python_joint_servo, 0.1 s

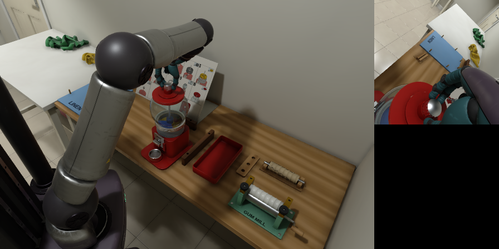R joints -22 31 33 76 22 76 -92, 334 413 321, 0 1 -100, -74 67 0, 28, tips 15 24 125, 24 67 125, 6 68 126, -10 40 66, -22 39 60. Torso joints 686. Base. Camera 264 -356 823, 13 73 -67, 98 -18 0
arm.servo_j([-0.377, 0.535, 0.574, 1.330, 0.380, 1.326, -1.614])
arm.gripper.move(0.028)
arm.move_thumb(0.015, 0.024, 0.125)
arm.move_index(0.024, 0.067, 0.125)
arm.move_middle(0.006, 0.068, 0.126)
arm.move_ring(-0.010, 0.040, 0.066)
arm.move_little(-0.022, 0.039, 0.060)
torso.move(0.686)
base.move(0.000, 0.000, 0.000)

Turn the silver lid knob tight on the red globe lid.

arm.servo_j([-0.380, 0.540, 0.575, 1.325, 0.374, 1.335, -1.620])
arm.gripper.move(0.020)
arm.move_thumb(0.015, 0.030, 0.125)
arm.move_index(0.024, 0.062, 0.125)
arm.move_middle(0.006, 0.062, 0.126)
arm.move_little(-0.021, 0.039, 0.060)
